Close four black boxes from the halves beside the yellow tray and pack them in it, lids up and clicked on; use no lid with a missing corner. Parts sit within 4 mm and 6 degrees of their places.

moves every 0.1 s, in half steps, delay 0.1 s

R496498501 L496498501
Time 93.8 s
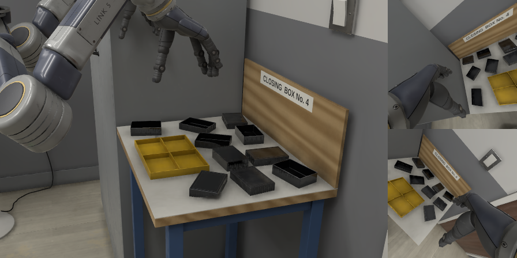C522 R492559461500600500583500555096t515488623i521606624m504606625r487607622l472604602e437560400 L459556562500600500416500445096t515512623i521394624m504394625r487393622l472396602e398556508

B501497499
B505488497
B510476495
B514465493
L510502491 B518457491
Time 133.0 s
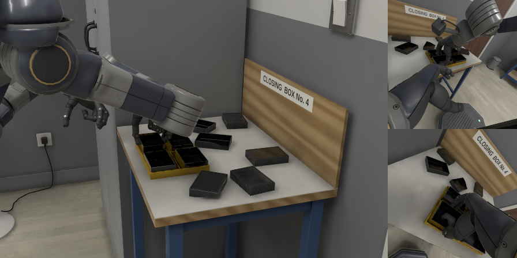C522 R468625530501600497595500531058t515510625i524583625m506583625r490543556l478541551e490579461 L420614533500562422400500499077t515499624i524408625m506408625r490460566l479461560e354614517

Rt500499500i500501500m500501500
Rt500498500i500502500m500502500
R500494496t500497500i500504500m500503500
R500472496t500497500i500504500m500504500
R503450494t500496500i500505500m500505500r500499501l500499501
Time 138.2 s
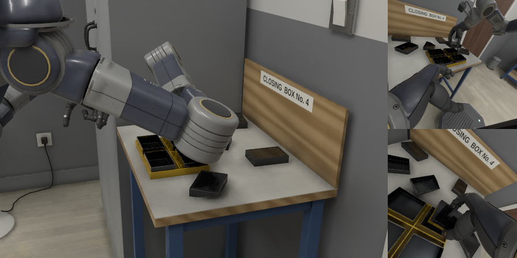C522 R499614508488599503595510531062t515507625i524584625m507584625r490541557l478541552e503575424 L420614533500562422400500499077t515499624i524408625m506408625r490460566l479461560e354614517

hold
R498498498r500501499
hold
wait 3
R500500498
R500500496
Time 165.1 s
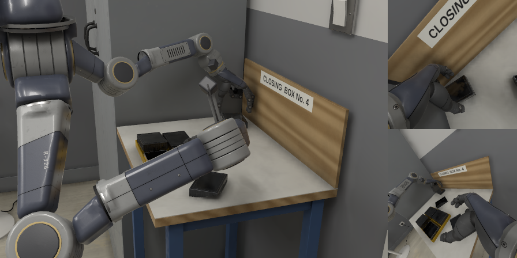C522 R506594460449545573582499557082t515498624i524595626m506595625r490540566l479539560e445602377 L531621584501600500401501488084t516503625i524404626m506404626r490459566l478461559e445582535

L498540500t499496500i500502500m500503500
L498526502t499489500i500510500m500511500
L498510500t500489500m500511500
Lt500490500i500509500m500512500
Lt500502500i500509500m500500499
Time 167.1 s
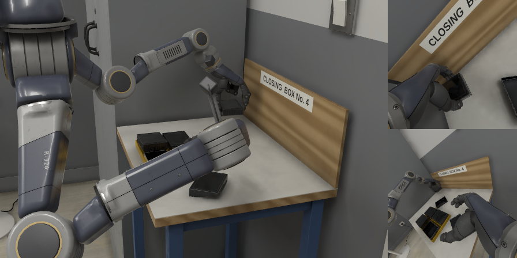C522 R506594460449545573582499557082t515498624i524595626m506595625r490540566l479539560e445602377 L526615577501600501401501486062t515492625i524415626m506415625r490459557l478459552e444587528

L433492399502494498500r500499499
L432492393502494498500
L430494393502494498500
L428498393502494498500
L430500391502494498500e422544454
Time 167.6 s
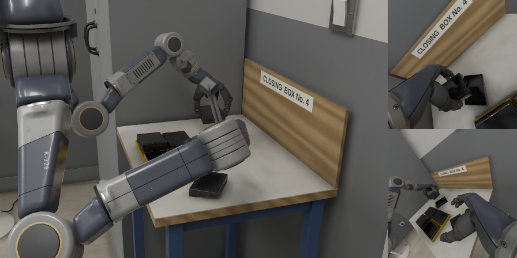C522 R506594460449545573582499557082t515498624i524595626m506595625r490540566l479539560e445602377 L509612549504600504402505481062t515492625i524415626m506415625r490457556l478458551e428604509

L430502391500494498500
L428506391500494498500
L430508393502492498500
L430508393502492498500
L433510397502494498500
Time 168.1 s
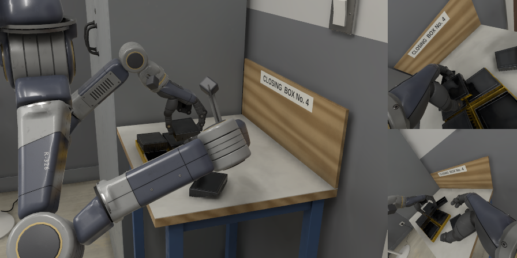C522 R506594460449545573582499557082t515498624i524595626m506595625r490540566l479539560e446602377 L490613519507599507404509475062t515492625i524415626m506415625r490457556l478458551e404615502

L440510408502496500500
L456508432502496500500
L474506459
L486504483
L494500495
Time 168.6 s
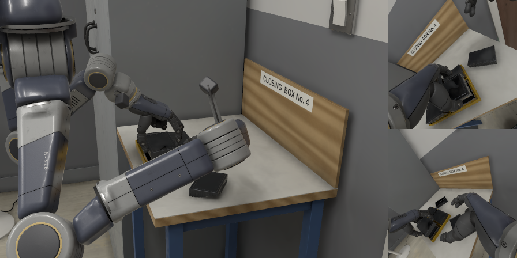C522 R506594460449545573582499557082t515498624i524595626m506595625r490540566l479539560e446602377 L477615498508599510405511471062t515492625i524415626m506415625r490457556l478459551e392618505

hold
hold
hold
L496516502504500500500
L496530502506500503500
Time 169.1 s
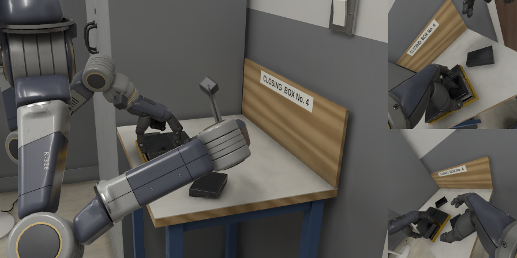C522 R506594460449545573582499557082t515498624i524595626m506595625r490540566l479539560e446602377 L476616497508599511405510471062t515492625i524415626m506415625r490457556l478458551e392619505

L496526502504500500500
L498516502502500500500
L500508504
L501500508
L503498510t499486499r500499500l500500499
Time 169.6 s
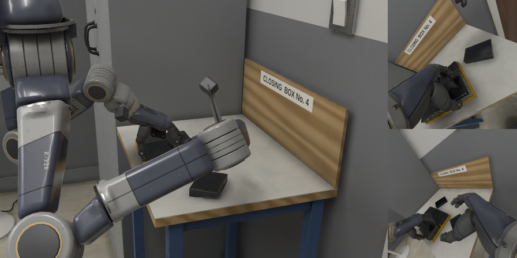C522 R506594460449545573582499557082t515498624i524595626m506595625r490540566l479539560e446602377 L477621499507599513405510471063t515492625i524415626m506415625r490457556l478458551e390619507

L505498511498500500500
L505502509493500505500
L503506506489500509500
L499506506487500509500
L498504504491500505500
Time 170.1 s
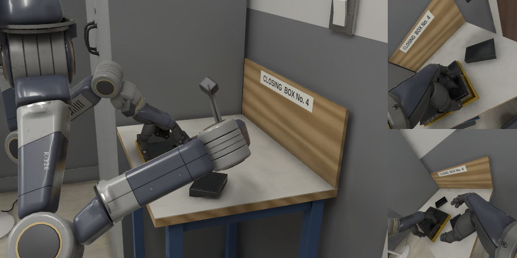C522 R506594460449545573582499557082t515498624i524595626m506595625r490540566l479539560e446602377 L478622500502600507404504471063t514493624i524415626m506414625r490457556l478459551e392619506

L498500504496500502500
hold
hold
L498500500
Lt501489500i500504500m500506499
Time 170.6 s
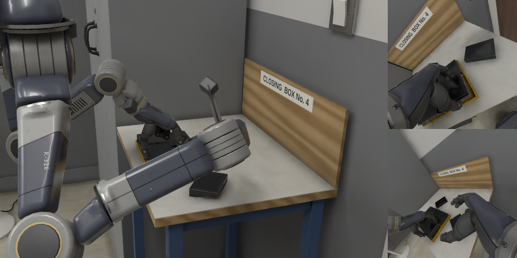C522 R506594460449545573582499557082t515498624i524595626m506595625r490540566l479539560e446602377 L478622501500600504404501471063t514493624i524415626m506414625r490457556l478459551e392618506

L498500500t500496500i500501500m500502500
L498502500t500501500i500499500m500499500
Lt500502500i500498500m500498500
L498498502t500503500i500496500m500497500
L498484502t500504500i500495500m500496500
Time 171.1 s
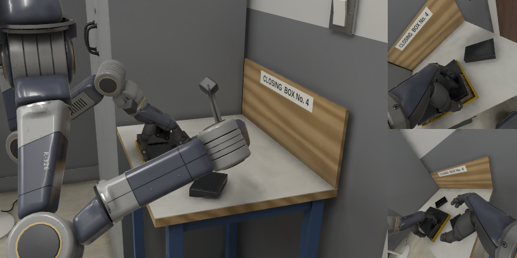C522 R506594460449545573582499557082t515498624i524595626m506595625r490540566l479539560e446602377 L478622500500600504404502471067t514495624i524413626m506412625r490457556l478459551e392618506

L498468502t501495500i500503500m500505500r500503510l501502509
L496466502t501488500i500510500m500512500
L496474504498500500500i500510500m500512500
L495486508t500489500i500511500m500505500
L495496510498498500500t500497500i500505500m500505500
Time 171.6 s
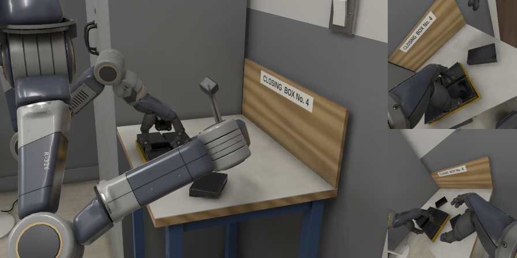C522 R506594460449545573582499557082t515498624i524595626m506595625r490540566l479539560e446602377 L478616501500600503404501471050t515486624i524420626m506422626r490460566l479461559e396617503

L495500510498498500500t500498500i500505500
L495502510496500500500t500501500m500501500
L495504510t500494499i500505499m500503499r500500499l500500499
L495504508498500500500t500497500i500500499m500501500r500500501l500501500
L497502506i500499500r500500501
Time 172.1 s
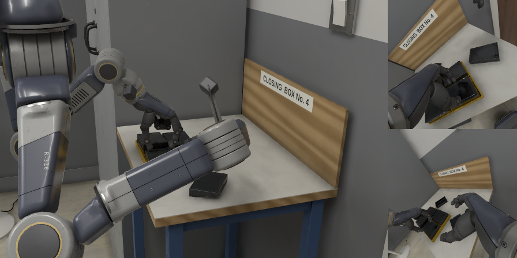C522 R506594460449545573582499557082t515498624i524595626m506595625r490540566l479539560e446602377 L477616503500600501405501470038t515480624i524428625m506426625r490460565l478461559e396618504

L497504506
L498512504
L496522502
L496526500498500500500
L498528500
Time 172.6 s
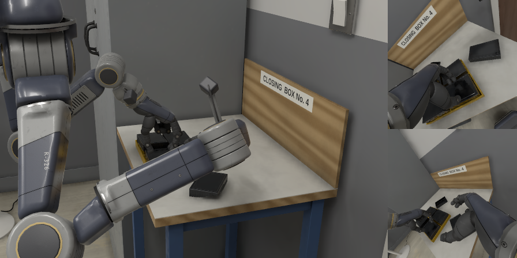C522 R506594460449545573582499557082t515498624i524595626m506595625r490540566l479539560e446602377 L477620504500600500405500470039t515480624i524426626m506426626r490460566l478461560e393618506

L498534500
L496544500
L496544502m500499500
L498540502t501501501i500498500m500497501
L498512502t501502501i500498500m500497501
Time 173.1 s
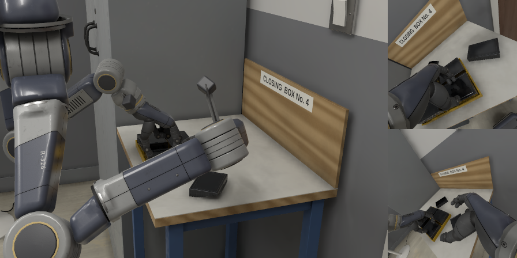C522 R505594460449545573582499557082t515498624i524595626m506595625r490540566l479539560e446602378 L477622504502600499405501470039t514480624i524426625m506426625r490460566l478461560e390619508

L495482512504500504500t501499501i500502500m500501501e512496483
L483466553t501497500i500503500m500502500r500500499l501499500e507496491
L465464593t501490498i500507499m500506498r500500497l501499498e497500508
L457488614t500499500i500501500m500501500r500500499l500499500
L459512609t500503500r500500501l500500501
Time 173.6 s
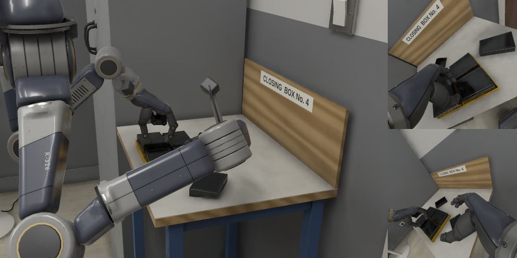C522 R506594460449545573582499557082t515498624i524595626m506595625r490540566l479539560e446602377 L473617518500600500405500470029t516474623i523430625m506429624r490460565l479461558e392619507

L476526566
L492530521
L498540500
L498544496
L498544498t500499501
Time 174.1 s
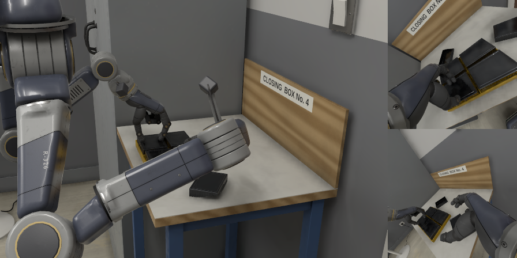C522 R506594460449545573582499557082t515498624i524595626m506595625r490540566l479539560e446602377 L468622530502600500405502470035t514479623i523429625m506428625r490460566l479461560e383619512

L498540500t501502502i501497501m500497501
L500512502t502503502i501497500
L506482505t503504502i501497500
L535466513m501497501
L564464520t501501500m500499500
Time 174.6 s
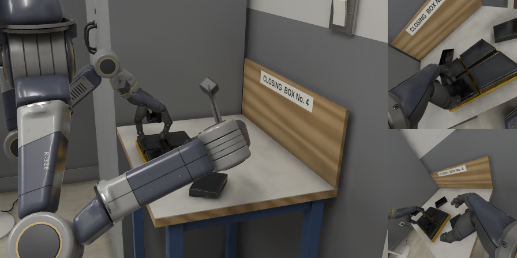C522 R506594460449545573582500557082t515498624i524595626m506595625r490540566l479539560e446602377 L470620530499600500405499470040t515481625i524425625m506426626r490460566l479461560e387620511

L578486524t499499499i500501500m500500499
L574510523m500501499
L545526514m500501500e521492490
L514532505
L498538500
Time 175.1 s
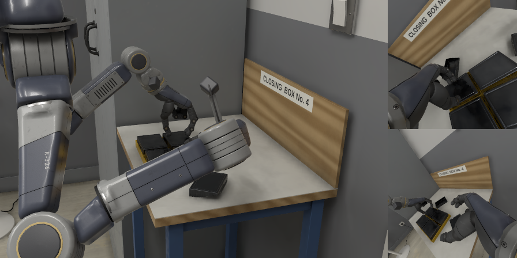C522 R506594460449545573582500557082t515498624i524595626m506595625r490540566l479539560e446602377 L487621535499600500405499470039t515480624i524426625m506426625r490460566l479461560e406615504

L494542499
L494546499
L496540502t501500501
L496512504t501501501
L499482494i500499500m500499500
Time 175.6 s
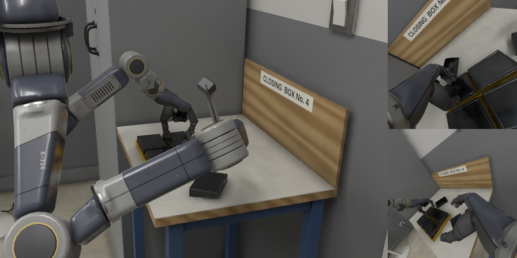C522 R505594460449545573582499557082t515498624i524595626m506595625r490540566l479539560e445602378 L487622535501600500405501470039t514480623i524426625m506426625r490460566l479461560e403616505

L513466451t501502501m500499500
L525462404i500499500
L529486382
L531510390m500499500
L520526436
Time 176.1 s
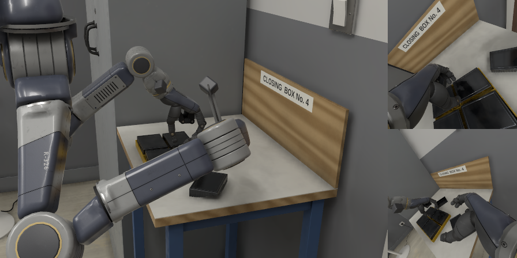C522 R506594460449545573582499557082t515498624i524595626m506595625r490540566l479539560e445602377 L493618514500600501405500470042t515481624i524425625m506425625r490460566l479461560e408614500

L506532482e482504496
L498540502
L496542502
L494546501m500500501
L496540504t501501501i500497501m500498501
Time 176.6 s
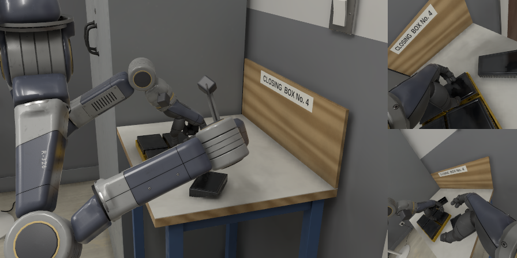C522 R505593460449546573582499557082t515498624i524595626m506595625r490540566l479539560e445602378 L495622509502600500405501470043t514482624i524425625m506424625r490460566l479461560e405614499

L497512506
L493478511t502506501i500493501m501494501
L476438542t502517500i500483500m501484500
L455410574t500516500i500485500m500485500
L441424595t500510499i500492499m500491499
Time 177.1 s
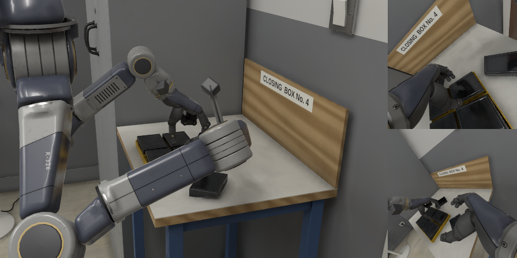C522 R506594460449545573582500557082t515498624i524595626m506595625r490540566l479539560e446602377 L491611517500600500405500470071t516495625i524409626m507410625r490460566l479461560e410612499

L438446603m500498500e531490515
L442458603e535488517
L449462592
L462474565
L476484540
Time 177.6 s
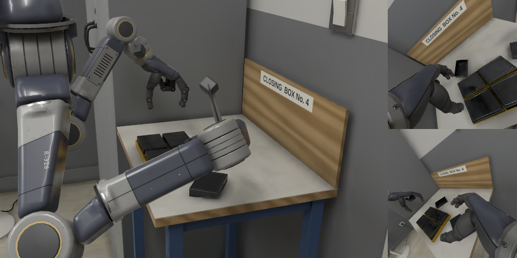C522 R506594460449545573582499557082t515498624i524595626m506595625r490540566l479539560e445602377 L478600541500600500405500470076t515499624i524408625m507408625r490460566l479461560e418610503

L488492519
hold
hold
L498500500
hold
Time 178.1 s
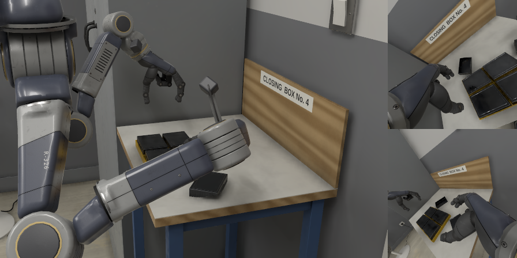C522 R506594460449545573582499557082t515498624i524595626m506595625r490540566l479539560e445602377 L476599544500600500405500470076t515499624i524408625m507408625r490460566l479461560e421608505

hold
hold
hold
hold
hold
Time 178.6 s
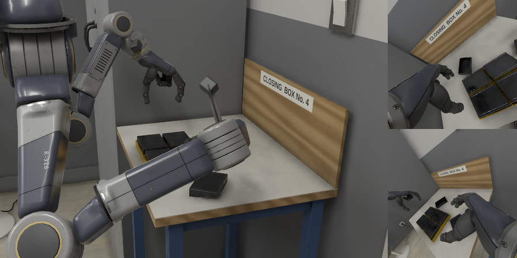C522 R506594460449545573582499557082t515498624i524595626m506595625r490540566l479539560e445602377 L476599544500600500405500470076t515499624i524408625m507408625r490460566l479461560e421608505

hold
hold
hold
hold
hold
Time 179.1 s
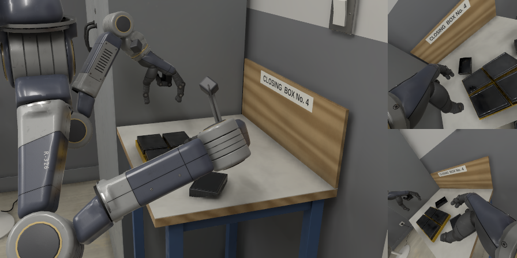C522 R506594460449545573582499557082t515498624i524595626m506595625r490540566l479539560e445602377 L476599544500600500405500470076t515499624i524408625m507408625r490460566l479461560e421608505

done
